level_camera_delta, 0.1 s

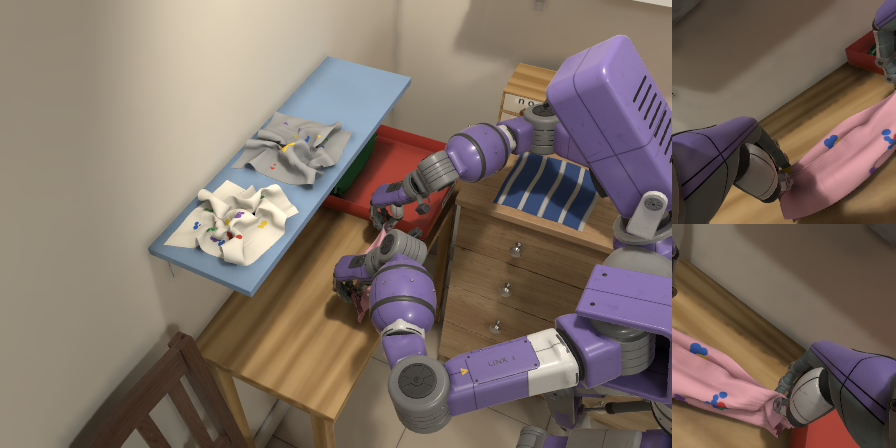R 73 1078 987, -1 100 0, -91 -1 42, 0, tips 18 44 122, 22 58 125, 5 56 125, -12 51 122. L -2 1080 801, 0 100 0, 91 0 -42, 0, tips 16 -45 122, 21 -59 126, 4 -56 125, -12 -51 122. Base. Camera 1168, -3 73 68, 100 4 0

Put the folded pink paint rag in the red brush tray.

R510488507500503500500t501520490i498483493m500493497r500500500 L507487508500502500500t502481491i499518493m500507497r500500500 B500500500
